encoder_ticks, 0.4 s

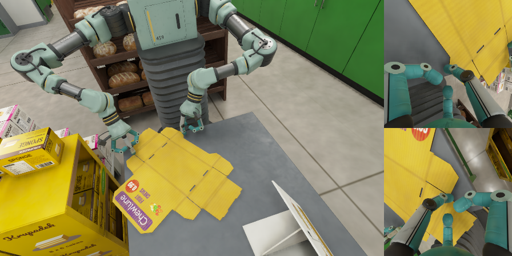R joints 80 66 -111 120 -147 52 35, 470 -293 14, 44 20 -88, -80 -36 -48, 12, tips 0 4 144, 16 10 109, -16 9 109. L joints 70 21 -97 112 -151 69 18, 444 -60 13, 25 -44 -86, 40 -76 51, 10, tips 0 -2 146, 16 -10 108, -16 -10 109. Torso joints 362. Base. Camera 1012 -132 640, -67 13 -73, 29 95 -10
2959,2795,780,3409,378,2636,2442,12,0,4,144,16,10,109,-16,9,109,2841,2290,940,3318,331,2831,2253,10,0,-2,146,16,-10,108,-16,-10,109,362,0,0,2048

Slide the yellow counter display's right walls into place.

2959,2686,793,3311,400,2629,2471,2,0,6,143,17,10,109,-17,9,109,2845,2284,901,3389,339,2843,2214,11,0,-1,145,16,-9,109,-16,-10,109,361,0,0,2048
